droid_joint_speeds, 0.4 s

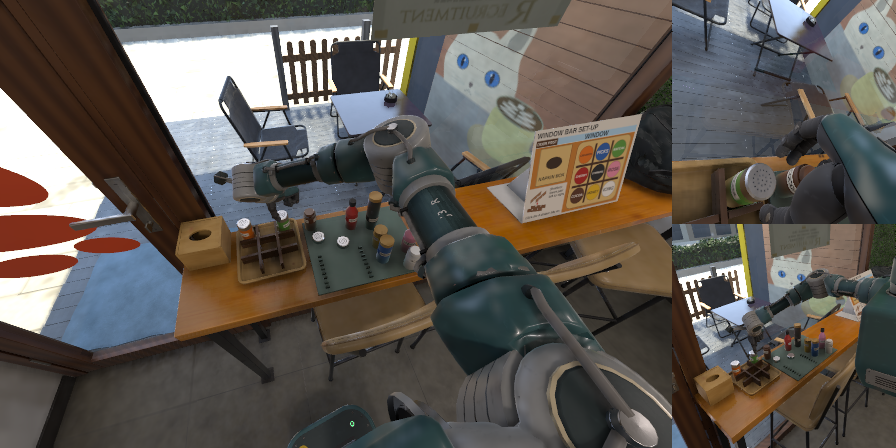R joints 88 20 -112 75 56 -79 110, 661 -106 1055, -1 -3 -100, 71 -71 1, 50, tips 15 15 124, 24 79 125, 7 79 125, -10 40 60, -22 40 54. Torso joints 891. Base. Head -25 50. Camera 126 -34 1608, 58 -27 -77, -42 -91 0

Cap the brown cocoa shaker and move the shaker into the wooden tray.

[0.07, 0.69, -0.11, 0.80, -0.35, 0.31, -0.22, 0.47, 0.000, 0.000, 0.000, 0.000, 0.000, 0.000, 0.000, 0.000, 0.000, 0.000, 0.002, 0.008, -0.001, 0.000, 0.009, 0.006, 0.000, 0.000, 0.000, 0.00, 0.00]
